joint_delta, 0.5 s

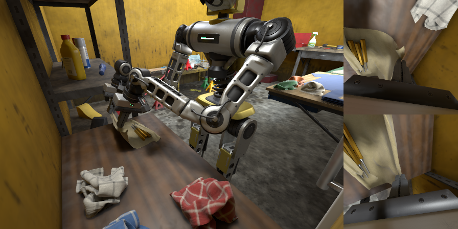R joints 18 6 -6 112 3 -106 94, 475 -223 935, 39 -4 -92, 92 5 39, 2. L joints 41 1 -53 92 21 -91 -29, 477 -68 942, 41 -22 -88, 91 9 40, 1. Torso joints 484. Base. Camera 590 516 1269, -46 -76 -46, -85 52 -2

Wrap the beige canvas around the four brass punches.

R379521509664502520508498 L447515422652391433586499 B500500500
